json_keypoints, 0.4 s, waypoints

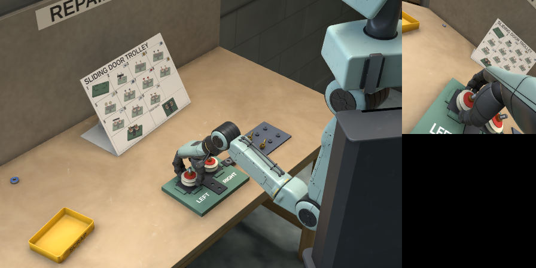R 461 331 53, 1 1 -100, 78 62 2, 51, tips 20 21 149, 31 91 150, 8 91 150, -13 48 76. Base. Camera -1002 543 1390, 78 -13 -62, -16 -99 1
{"arm": {"points": [459.4, 329.4, 172.9, 433.4, 309.0, 52.3, 488.6, 352.9, 53.5], "thumb": [19.7, 21.2, 148.6], "index": [30.9, 90.7, 149.8], "middle": [8.3, 91.0, 149.5], "ring": [-13.3, 48.4, 76.2]}, "base": [0.0, 0.0, 0.000]}

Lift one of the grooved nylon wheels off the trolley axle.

{"arm": {"points": [459.4, 329.5, 198.2, 439.3, 313.8, 77.7, 482.7, 348.3, 78.7], "thumb": [20.6, 34.0, 146.7], "index": [29.9, 82.7, 148.8], "middle": [8.3, 84.1, 147.7], "ring": [-13.3, 48.9, 71.2]}}
